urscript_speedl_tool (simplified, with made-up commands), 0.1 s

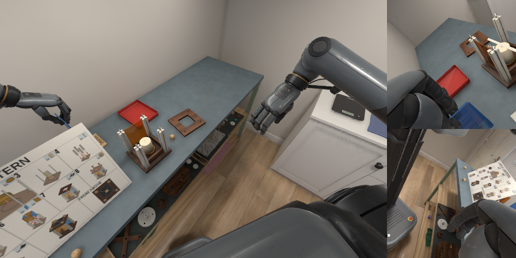R 263 398 362, 0 100 -1, -86 0 -50, 64, tips 17 6 124, 27 87 125, 6 87 125, -16 87 121. L -486 419 400, 0 100 0, -69 0 -72, 0, tips 17 -41 123, 24 -55 125, 6 -53 124, -13 -50 121. Base. Camera 641, 0 76 65, 100 0 0

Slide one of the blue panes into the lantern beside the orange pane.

right: speedl(in_tool([0.000, 0.000, 0.000, 0.00, 0.00, 0.00]), a=5)
right: rq_move(85)
right: set_thumb([0.000, 0.000, 0.000])
right: set_index([0.000, 0.000, 0.000])
right: set_middle([0.000, 0.000, 0.000])
right: set_ring([0.000, 0.000, 0.000])
left: speedl(in_tool([0.080, -0.251, -0.097, 0.00, 0.00, 0.00]), a=5)
left: rq_move(255)
left: set_thumb([0.000, 0.000, 0.000])
left: set_index([0.000, 0.000, 0.000])
left: set_middle([0.000, 0.000, 0.000])
left: set_ring([0.000, 0.000, 0.000])
set_base([0.000, 0.000, 0.00])
